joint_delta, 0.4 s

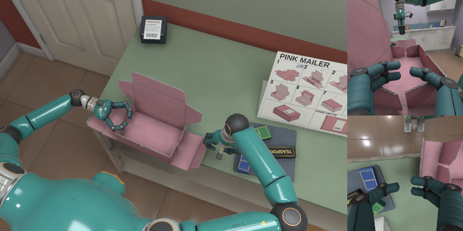R joints 79 84 -62 111 99 -79 -44, 445 -290 117, 0 14 -99, 2 99 14, 20, tips 0 -19 129, 12 18 130, -12 18 130. L joints 41 50 -34 89 140 -60 -10, 449 77 83, -5 -99 -11, -99 6 -13, 16, tips 0 17 130, 12 -16 130, -12 -15 130. Torso joints 448. Base. Camera 10 -302 1232, 41 17 -90, 35 -94 -2

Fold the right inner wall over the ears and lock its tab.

R504497501497500496501533t500477516i500523516m500523516 L491489502484500491478502t500502501i500500500m500499501 T499 B500500500
